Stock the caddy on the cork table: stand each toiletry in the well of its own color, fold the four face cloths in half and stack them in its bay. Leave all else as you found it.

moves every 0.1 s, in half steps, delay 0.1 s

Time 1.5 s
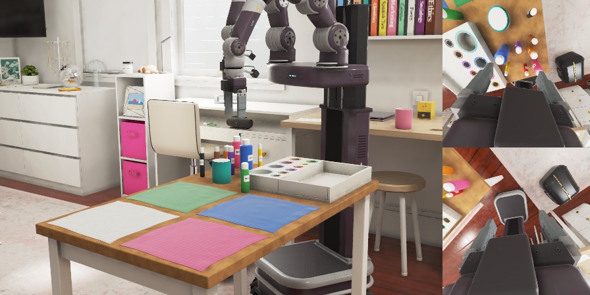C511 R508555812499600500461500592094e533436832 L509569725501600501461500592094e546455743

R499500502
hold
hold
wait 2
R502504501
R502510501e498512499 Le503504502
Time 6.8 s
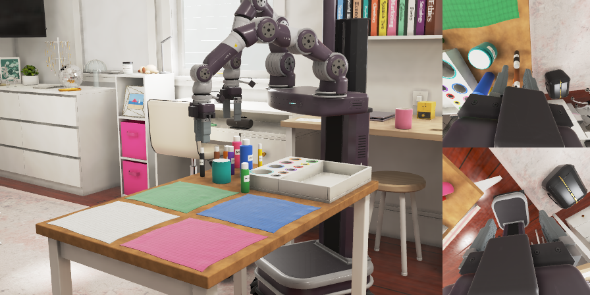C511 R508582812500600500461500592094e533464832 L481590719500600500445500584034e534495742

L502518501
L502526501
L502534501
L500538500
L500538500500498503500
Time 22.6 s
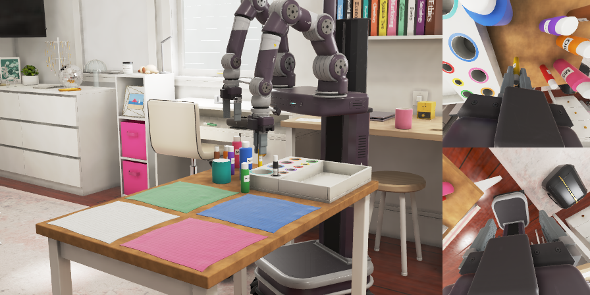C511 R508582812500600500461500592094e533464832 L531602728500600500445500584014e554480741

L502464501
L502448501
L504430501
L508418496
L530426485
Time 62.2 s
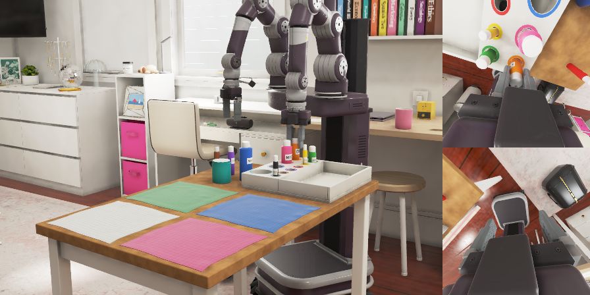C511 R508582812500600500461500592094e534465833 L562599727500600500411500545028e571472737

L499524502
L500516503
Re498500499 L502508501e503510502
hold
hold
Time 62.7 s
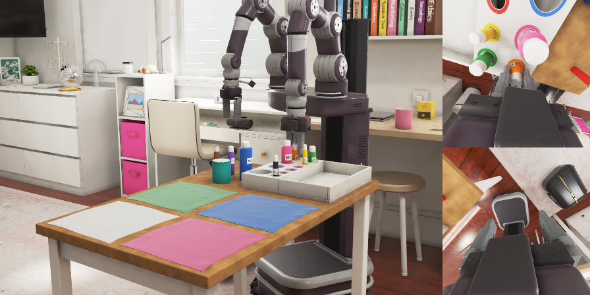C511 R508582812500600500461500592094e534465833 L562604727500600500411500545028e569477735

hold
hold
L502500501500500500511
hold
hold
hold
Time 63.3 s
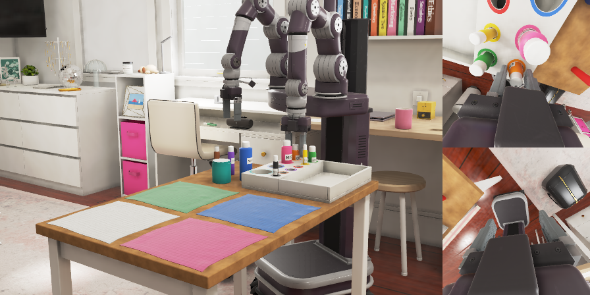C511 R508582812500600500461500592094e534465833 L562604727500600500411500545039e569477735

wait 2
L499490502
L500480503
L502464501
L502448501500500500503
L502428501
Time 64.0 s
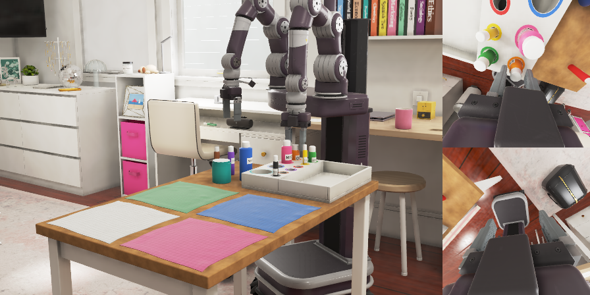C511 R508582812500600500461500592094e534465833 L562599727500600500411500545039e571474737

L498418503
L482426502500504500500
L463444501500508500500
L454468499500516500500
L455488498500526500500
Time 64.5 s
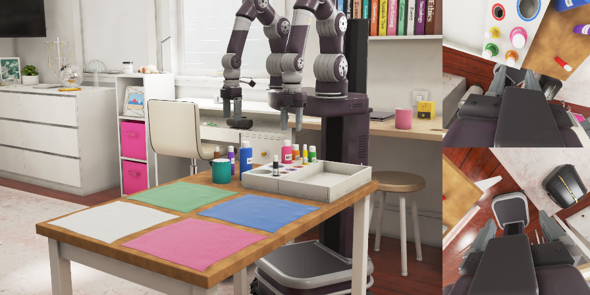C511 R508582812499600500461500592094e534465833 L556581727500600499414500550042e579462750

L448498497500530500500
L440498499500532500500
L432498499500532500500
L431498497502530501500
L430498499502530501500
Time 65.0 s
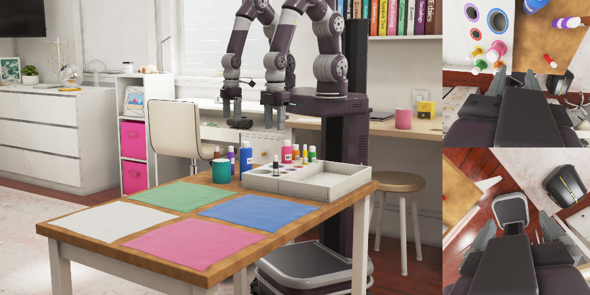C511 R508582812499600500461500592094e534465833 L540581726500600500431500572042e570464748

L431498500499530502500
L432498499499532502500
L432498499499532502500
L432498499502530501500
L433498497502530501500
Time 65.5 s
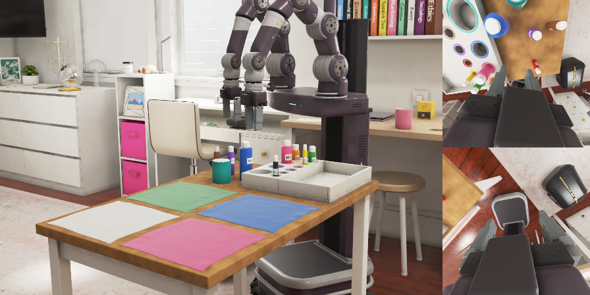C511 R508582812499600500461500592094e534465833 L522581726500600500454500589042e560469747

L442500498499530502500
L451500500499530502500
L457506499499524502500
L458516500500518500500
L468532500
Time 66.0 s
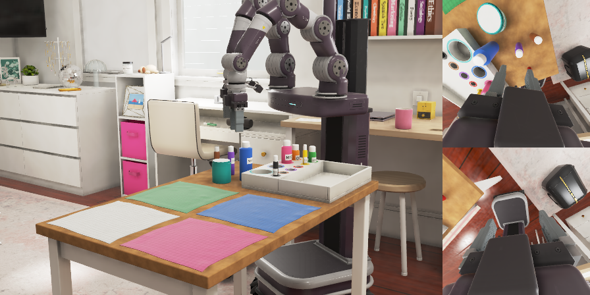C511 R508582812499600500461500592094e534465833 L509582725500600500474500597042e553474747

L481544499
L493538500500500503500
L499524502
L502508501
hold
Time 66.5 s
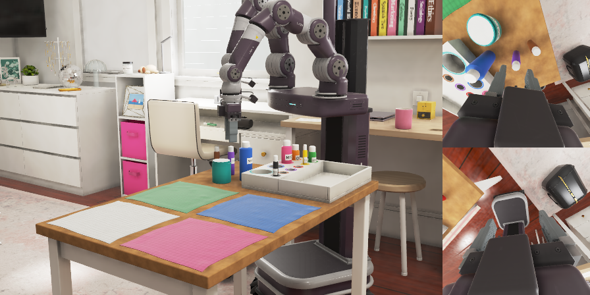C511 R508582812500600500461500592094e534465833 L505591725500600500477500597042e547481745

hold
L502504501
L502508501
L502518501
L502524501
L502534501
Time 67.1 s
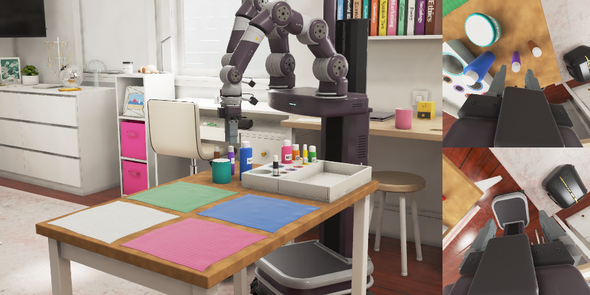C511 R508582812500600500461500592094e534465833 L506594725500600500477500597042e546483744

L502540501498502499500
L502536501
L502530501
L502520501
L502514501
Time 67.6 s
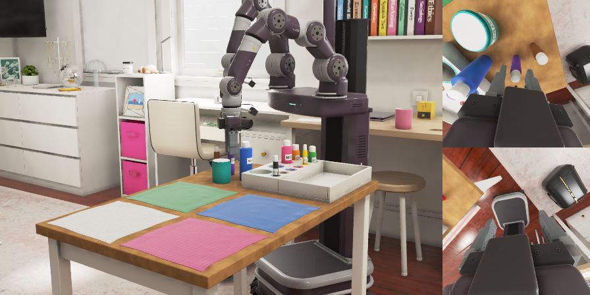C511 R508582812500600500461500592094e534465833 L506603725500600500477500597042e542489742

L502504501
hold
L502498501500500500497
L502498501
L502498501500500500497
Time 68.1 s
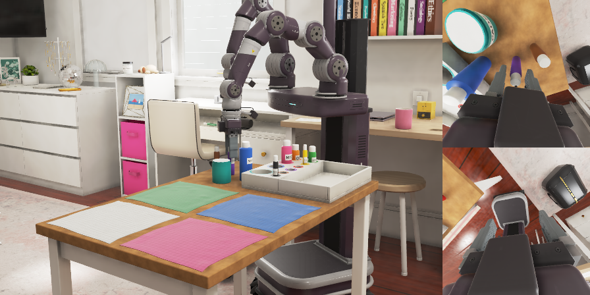C511 R508582812500600500461500592094e534465833 L506604725500600500477500597039e542490742

hold
L502498501500500500497
hold
L502498501500500500497
hold
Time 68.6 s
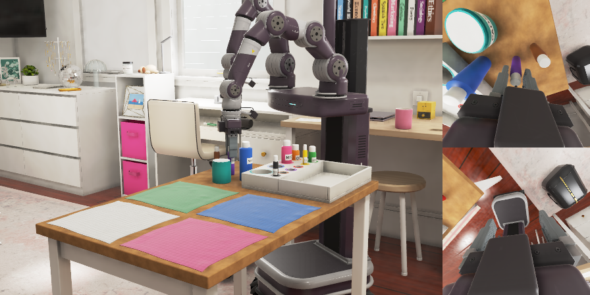C511 R508582812500600500461500592094e534465833 L506604725500600500477500597033e542490742

L502498501500500500497
hold
L502498501499500502497
hold
L502498501500500500497
